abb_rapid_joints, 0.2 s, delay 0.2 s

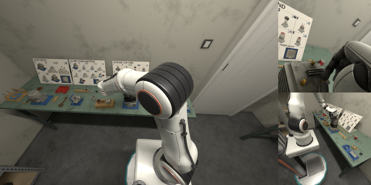R joints -49 19 112 -84 81 103, 546 248 1036, 22 -20 -95, 70 -65 30, 0, tips 23 51 156, 27 76 156, 9 61 98, -14 57 88, -30 57 79. Torso joints 571. Base. Head 3 49. Camera 17 162 1634, 65 3 -76, 5 -100 0
MoveAbsJ [-48.9,19.0,111.6,-83.8,81.3,102.9], vmax, fine, tool0;
g_MoveTo 0.0;
Set_thumb [23.1,50.7,155.7];
Set_index [26.7,76.1,156.4];
Set_middle [9.2,61.4,97.8];
Set_ring [-13.6,57.2,88.1];
Set_little [-29.7,56.8,79.4];
Set_torso [571.0];
Set_base [0.0,0.0,0.0];
Set_head [3.0,49.4];

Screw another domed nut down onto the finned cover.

MoveAbsJ [-41.7,31.4,86.7,-66.6,108.1,100.2], vmax, fine, tool0;
Set_thumb [25.7,63.9,149.6];
Set_index [28.3,67.4,151.6];
Set_middle [9.3,61.1,92.3];
Set_ring [-14.6,58.2,83.1];
Set_little [-29.7,57.8,76.4];
Set_base [0.0,-0.1,0.0];
